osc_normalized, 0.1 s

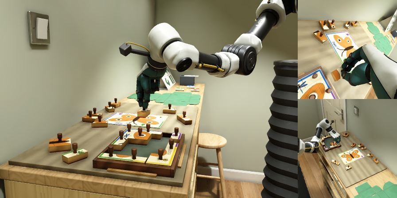R 520 -394 113, -1 -5 -100, -47 -88 4, 3, tips 15 37 124, 23 56 125, 6 54 125, -10 42 56, -22 42 51. Base. Camera 1085 153 277, -72 -67 -19, -68 73 1

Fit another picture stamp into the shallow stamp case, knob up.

[0.019, 0.143, 0.003, 0.000, -0.001, 0.022, 1.00, 0.000, 0.000, 0.000, 0.000, 0.000, 0.000, 0.000, 0.000, 0.000, 0.000, 0.000, 0.000, 0.000, 0.000, 0.000, 0.000, 0.000, 0.000]
